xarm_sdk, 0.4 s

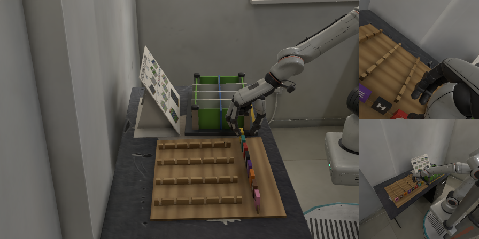R 506 177 128, 7 1 -100, 98 16 7, 29, tips 21 42 177, 33 92 178, 9 92 177, -14 58 93, -30 55 84. Base. Camera 462 1778 941, 16 -89 -43, -99 -16 -3
arm.set_servo_cartesian([505.6, 176.7, 127.5, 175.9, -0.1, 99.5])
arm.set_gripper_position(180)
arm.move_thumb(21.4, 41.5, 176.7)
arm.move_index(33.4, 91.5, 178.1)
arm.move_middle(9.0, 91.7, 177.5)
arm.move_ring(-13.8, 57.5, 93.3)
arm.move_little(-30.0, 55.3, 84.5)
base.move(0.0, 0.0, 0.0)

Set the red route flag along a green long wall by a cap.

arm.set_servo_cartesian([505.6, 176.7, 88.9, 176.0, -0.2, 99.4])
arm.set_gripper_position(176)
arm.move_thumb(21.5, 41.6, 176.7)
arm.move_index(33.4, 91.6, 178.1)
arm.move_ring(-13.8, 57.6, 93.4)
arm.move_little(-30.4, 55.2, 84.5)
base.move(-0.1, 0.0, 0.0)
